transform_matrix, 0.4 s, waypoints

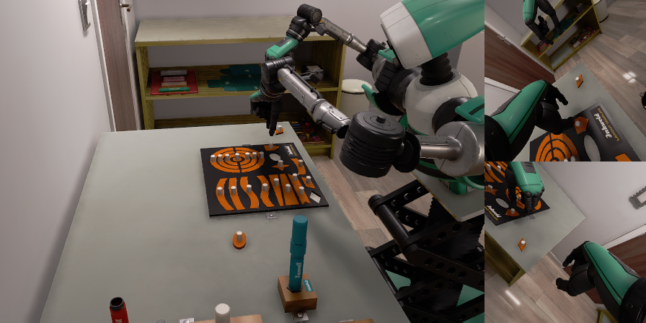R 419 -378 115, 0 0 -100, 96 26 0, 15, tips 15 25 124, 15 68 125, 6 44 74, -9 40 65, -21 39 59. L 490 -155 60, 2 -1 -100, -1 100 -1, 17, tips 15 -25 124, 15 -69 126, 6 -44 73, -10 -40 66, -22 -39 59. Base. Camera 724 905 550, -13 -87 -48, -99 14 0
right matrix: -0.265 0.964 0.000 0.419 0.964 0.265 -0.001 -0.378 -0.001 0.000 -1.000 0.115; gripper: 0.015; thumb: 0.015 0.025 0.124; index: 0.015 0.068 0.125; middle: 0.006 0.044 0.074; ring: -0.009 0.040 0.065; little: -0.021 0.039 0.059
left matrix: -1.000 -0.014 0.022 0.490 -0.014 1.000 -0.007 -0.155 -0.022 -0.007 -1.000 0.060; gripper: 0.017; thumb: 0.015 -0.025 0.124; index: 0.015 -0.069 0.126; middle: 0.006 -0.044 0.073; ring: -0.010 -0.040 0.066; little: -0.022 -0.039 0.059
base: 0.000 0.000 0.000

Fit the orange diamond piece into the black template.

right matrix: -0.265 0.964 0.000 0.419 0.964 0.265 0.000 -0.378 0.000 0.000 -1.000 0.115; gripper: 0.016; thumb: 0.015 0.026 0.124; ring: -0.010 0.039 0.065
left matrix: -0.947 0.320 0.007 0.445 0.320 0.947 -0.003 -0.240 -0.008 -0.001 -1.000 0.054; gripper: 0.016; thumb: 0.015 -0.025 0.125; middle: 0.006 -0.044 0.074; ring: -0.010 -0.040 0.065; little: -0.021 -0.039 0.059
